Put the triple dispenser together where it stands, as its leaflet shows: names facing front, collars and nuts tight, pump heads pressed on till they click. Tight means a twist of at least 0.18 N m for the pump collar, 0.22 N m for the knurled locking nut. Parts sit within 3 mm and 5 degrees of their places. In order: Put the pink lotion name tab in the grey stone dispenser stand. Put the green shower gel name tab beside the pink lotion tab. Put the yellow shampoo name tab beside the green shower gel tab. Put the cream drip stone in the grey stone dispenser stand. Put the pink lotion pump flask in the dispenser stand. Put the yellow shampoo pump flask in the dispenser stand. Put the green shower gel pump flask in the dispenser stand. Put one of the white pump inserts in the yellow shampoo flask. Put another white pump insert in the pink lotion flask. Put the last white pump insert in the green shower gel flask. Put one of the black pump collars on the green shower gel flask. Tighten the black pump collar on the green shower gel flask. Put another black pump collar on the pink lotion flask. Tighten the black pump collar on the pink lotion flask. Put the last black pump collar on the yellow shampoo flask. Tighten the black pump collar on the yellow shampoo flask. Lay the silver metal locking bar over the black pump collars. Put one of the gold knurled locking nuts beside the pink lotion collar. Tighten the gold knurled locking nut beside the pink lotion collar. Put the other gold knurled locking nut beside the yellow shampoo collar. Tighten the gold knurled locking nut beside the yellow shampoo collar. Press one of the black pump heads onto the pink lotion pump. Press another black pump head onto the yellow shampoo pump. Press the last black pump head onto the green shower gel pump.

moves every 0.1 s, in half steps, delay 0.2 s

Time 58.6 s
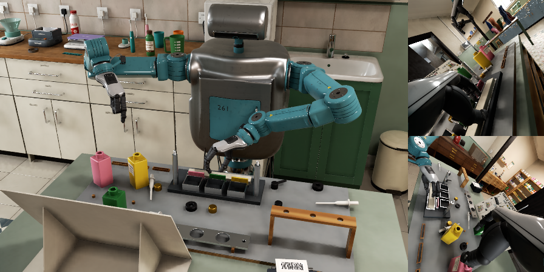C528 R431646564500600500551500414040t515509624i515584626m506544574e400633644 L509696559468593485584536541033t515477624i523429625m506429625e607631548

L503484514e496484501
L506468515e500466502
L507456511
L503470505
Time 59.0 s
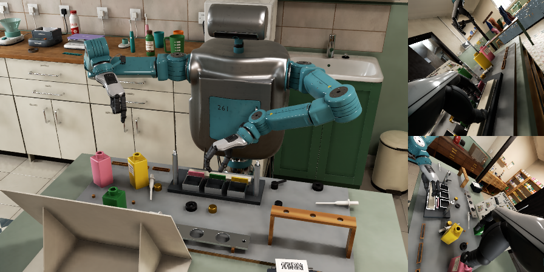C528 R431646564500600500551500414040t515509624i515584626m506544574e400633644 L510694561467593484584536541033t515477625i523429625m506429625e607627548

L500488502
hold
L500500500
L500502500
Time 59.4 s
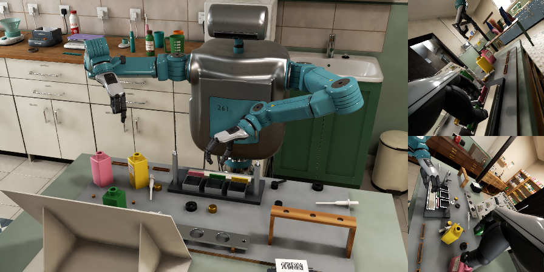C528 R431646564500600500551500414040t515509624i515584626m506544574e400633644 L511688562468593484584536541033t515477625i523429625m506429625e608624548

L502508501
L505516503
L505526505
L506534507
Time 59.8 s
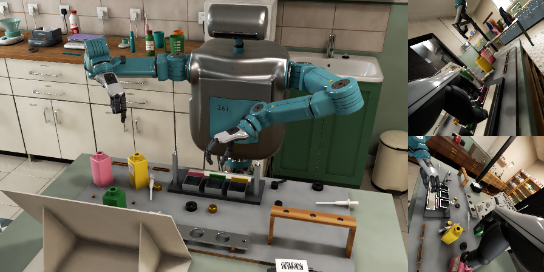C528 R431646564500600500551500414040t515509624i515584626m506544574e400633644 L511690562468593484584536541033t515477625i523429625m506429625e608626548

L504530507
L501520504
L497510497
L493504489e494494500
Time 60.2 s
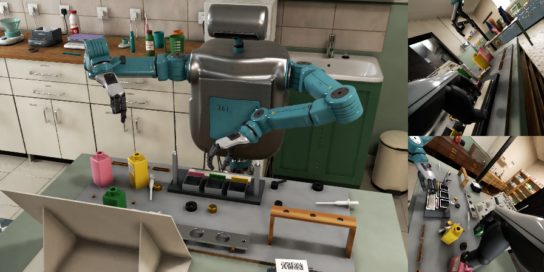C528 R431646564500600500551500414040t515509624i515584626m506544574e400633644 L512696563467593484584536541033t515477625i523429625m506429625e608632548

L490500484
L490500484
L492500485
L494498485
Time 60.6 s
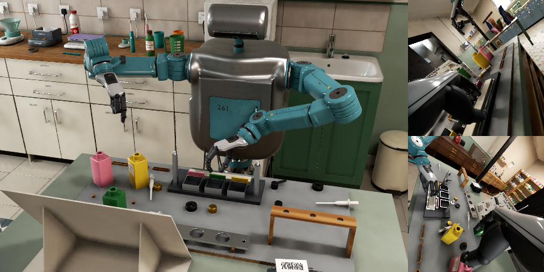C528 R431646564500600500551500414040t515509624i515584626m506544574e400632644 L510696560468593484584536541033t515477625i523429625m506429625e607631548

L497498488
L499498494t498498499
L501494504
L505484513t496496499
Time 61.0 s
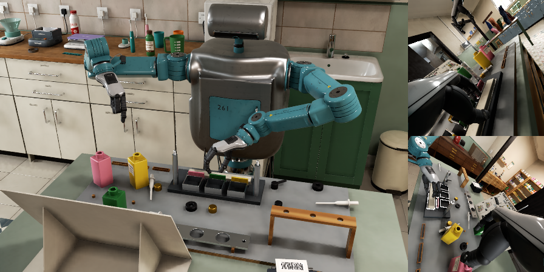C528 R431646564500600500551500414040t515509624i515584626m506544574e400632644 L509696559468593485584536541036t518480625i523429625m506429625e607630548

L508466515t498498499
L507456511e503456505
L504468507t501500500e501464504
Le500486502
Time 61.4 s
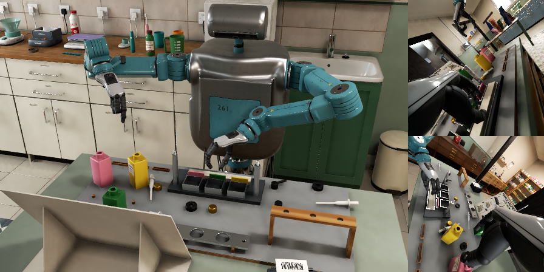C528 R431646564500600500551500414040t515509624i515584626m506544574e400633644 L511690561467593484584536541033t514477624i523429625m506429625e608625548

hold
hold
hold
Rt500498500i501504500m500500504
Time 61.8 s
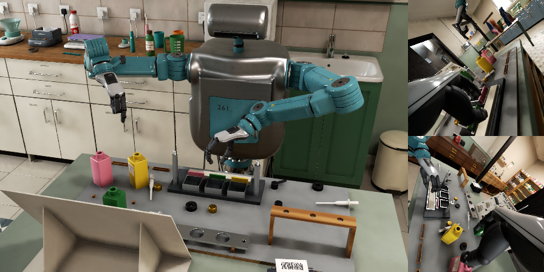C528 R431646564500600500551500414040t515509624i515584626m506544574e400632644 L511688562468593484584536541033t515477624i523429625m506429625e608624549

Rt500491501i504511501m499505522
Rt500484500i505514500m498527543
Rt500482498i506516498m498552543
Ri506511498m499551525
Rm503536507
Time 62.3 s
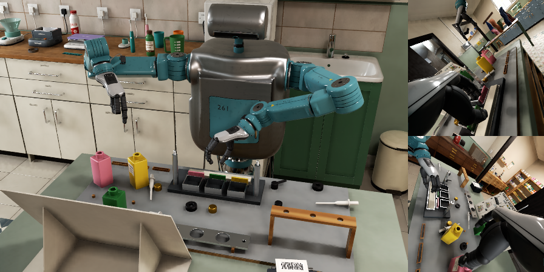C528 R431646564500600500551500414066t515497625i519597626m504558610e400632644 L511688562468593484584536541033t515477624i523429625m506429625e608624548

Rm502517500
Rt500499500
hold
hold
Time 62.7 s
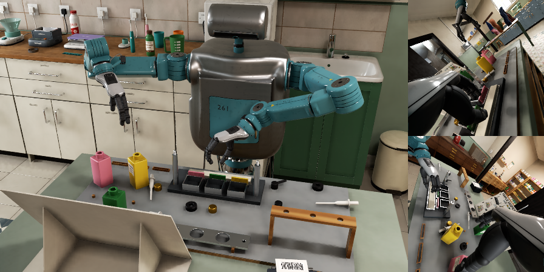C528 R431646564500600500551500414096t515488623i524606624m506605625e400632644 L511688562468593484584536541033t515477624i523429625m506429625e608624548

hold
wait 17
R493512496t500510501i500492501m500494500 L503494497
R481528488t500515501i500487501m500489500 L509486494501500498500
R463552478t500515501i500487500m501488500 L526476487
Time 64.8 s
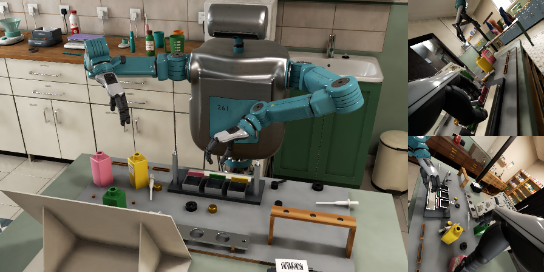C528 R431647564500600500551500414096t515490624i524603625m506605625e400633644 L511688561468593484584536541033t515477624i523429625m506429625e608623549

R449572472500502500500t500513500i500489500m501488500 L546468478503498495500
R442582467t500513500i500488500m500488500 L568460466504498491500
R442578467t500513500i500487500m500488500 L585454460505498488500
R457560476t500505500i500489500m500488500 L592450456507496488500e600440576
